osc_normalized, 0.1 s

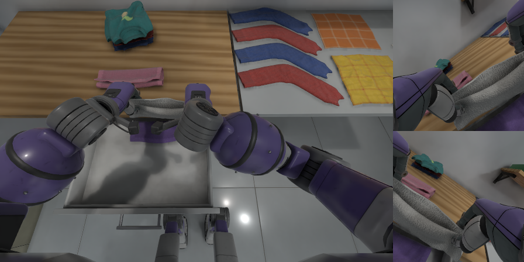R 420 8 842, 21 0 -98, 98 -3 21, 4, tips 17 40 123, 21 59 125, 4 58 125, -13 53 122. L 425 185 842, 21 -1 -98, -98 3 -21, 4, tips 16 -40 122, 20 -59 125, 4 -59 124, -13 -55 122. Base. Head 0 66. Camera 154 0 1262, 41 0 -91, 0 -100 0

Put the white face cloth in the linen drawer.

[-0.049, 0.037, -0.043, 0.001, -0.001, 0.013, 1.00, 0.000, 0.000, 0.000, 0.000, 0.000, 0.000, 0.000, 0.000, 0.000, 0.000, 0.000, 0.000, -0.055, 0.036, -0.046, 0.001, -0.001, 0.014, 1.00, 0.000, 0.000, 0.000, 0.000, 0.000, 0.000, 0.000, 0.000, 0.000, 0.000, 0.000, 0.000, 0.000, 0.000, 0.000, 0.000, 0.000]
